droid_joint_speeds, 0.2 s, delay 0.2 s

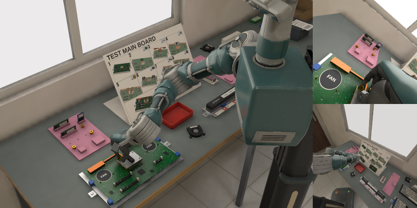R joints 45 29 -74 113 13 -114 111, 471 -74 855, 7 -1 -100, 70 -71 6, 8, tips 16 30 124, 15 64 125, 6 43 70, -10 41 61, -22 40 56. Torso joints 732. Base. Camera 312 808 1802, 3 -78 -63, -100 -3 0

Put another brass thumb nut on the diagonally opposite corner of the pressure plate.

[0.04, 0.01, 0.05, 0.06, 0.05, -0.07, -0.04, 0.91, 0.000, 0.000, 0.000, 0.000, 0.000, 0.000, 0.000, 0.000, 0.000, 0.000, 0.005, 0.007, 0.005, 0.000, 0.003, 0.000, 0.000, 0.000, 0.00]
